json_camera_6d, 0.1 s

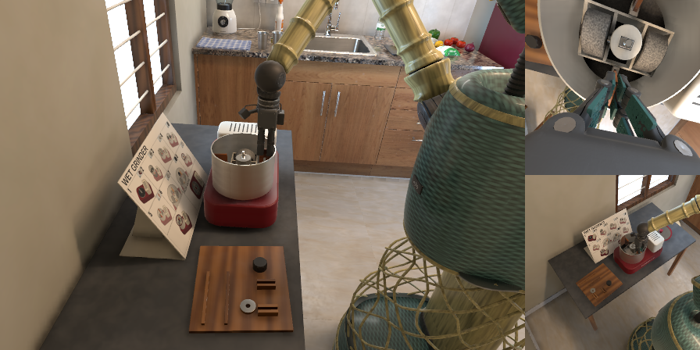R 9 -80 1132, -5 83 55, 4 -55 83, 5. Base. Camera 803, 5 -83 -56
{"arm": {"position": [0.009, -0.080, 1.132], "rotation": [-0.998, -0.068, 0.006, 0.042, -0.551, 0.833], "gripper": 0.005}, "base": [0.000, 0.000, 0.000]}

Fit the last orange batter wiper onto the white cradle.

{"arm": {"position": [0.009, -0.075, 1.135], "rotation": [-0.998, -0.068, 0.005, 0.042, -0.551, 0.833], "gripper": 0.000}, "base": [0.000, 0.000, 0.000]}
